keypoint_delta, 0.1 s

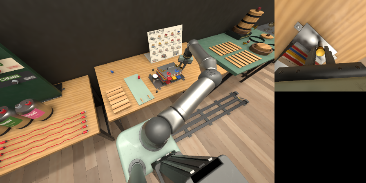R 423 607 680, 0 100 -2, 96 0 -28, 23. Base. Camera 677, 0 83 56, 100 0 0

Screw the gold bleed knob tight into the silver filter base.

R500500500522499494477499506 B500500500
